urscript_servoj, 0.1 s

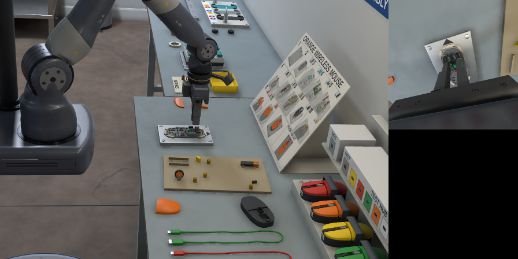R joints -17 41 95 0 44 17, 471 123 863, 0 0 -100, -1 -100 0, 15. Torso joints 503. Base. Camera 176 -1511 1697, 16 87 -46, 99 -14 8
servoj([-0.2886, 0.7239, 1.6570, -0.0001, 0.7634, 0.2979])
rq_move(219)
set_torso([0.503])
set_base([0.000, 0.000, 0.0000])

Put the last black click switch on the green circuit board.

servoj([-0.1935, 0.7105, 1.6217, -0.0017, 0.8128, 0.1865])
set_base([0.000, 0.000, 0.0004])
